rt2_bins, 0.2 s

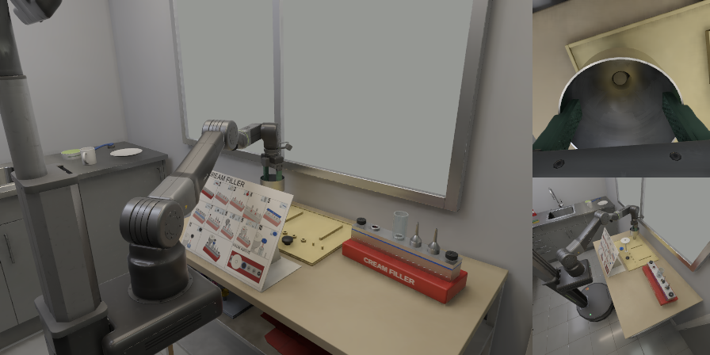R 772 306 131, 0 0 -100, -16 -99 0, 84. Base. Camera -298 -807 665, 65 70 -32, 73 -69 -2

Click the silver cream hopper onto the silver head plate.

0 128 128 138 128 128 128 56 128 128 128
